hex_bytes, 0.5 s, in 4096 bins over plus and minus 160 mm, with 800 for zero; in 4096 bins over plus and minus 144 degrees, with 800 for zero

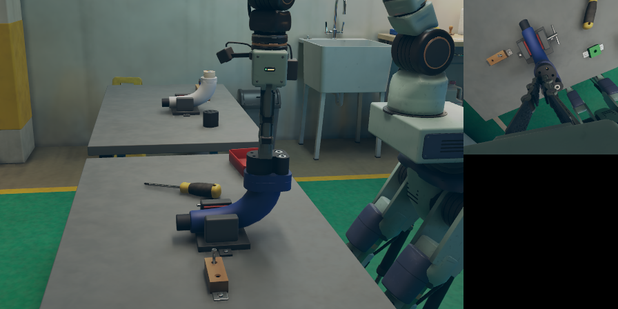R 68 286 948, 0 100 0, 2 0 100, 9. Base. Camera 476, 1 30 95, 100 -2 0

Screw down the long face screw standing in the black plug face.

7FF8097FC8017FFB76FFF800800800
